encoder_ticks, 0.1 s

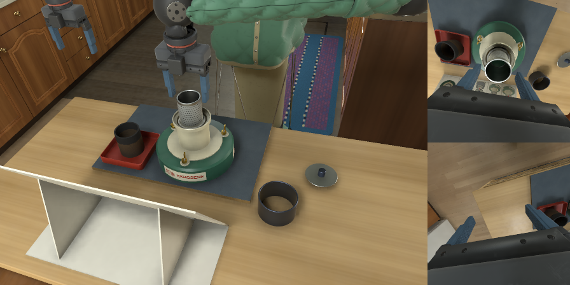R joints 124 66 -105 114 -71 99 -133, 653 -387 224, 0 0 -100, 0 100 0, 110. L joints 113 29 -98 93 -70 92 -116, 790 36 222, 0 0 -100, 0 100 0, 75. Torso joints 514. Camera 1367 335 663, -67 -29 -68, -34 94 -6
3462,2800,849,3344,1236,3175,540,110,3337,2374,934,3109,1251,3095,723,75,514

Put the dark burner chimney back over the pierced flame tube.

3462,2799,849,3344,1236,3175,540,110,3356,2381,942,3084,1268,3123,697,110,514
